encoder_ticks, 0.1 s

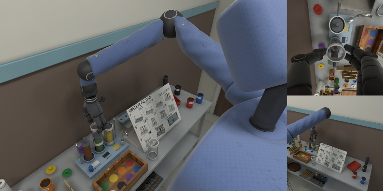R joints 108 7 -115 97 -65 15 -17, 730 117 1081, 0 1 -100, -96 -27 0, 49, tips 0 -35 176, 15 35 178, -15 37 178. Torso joints 841. Base. Camera -23 325 1822, 67 -47 -58, -56 -83 2
3273,2125,738,3147,1308,2213,1859,49,0,-35,176,15,35,178,-15,37,178,841,0,0,2048

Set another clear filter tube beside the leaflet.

3314,2130,756,3150,1287,2258,1858,34,0,-21,172,15,24,176,-15,23,175,841,0,0,2048
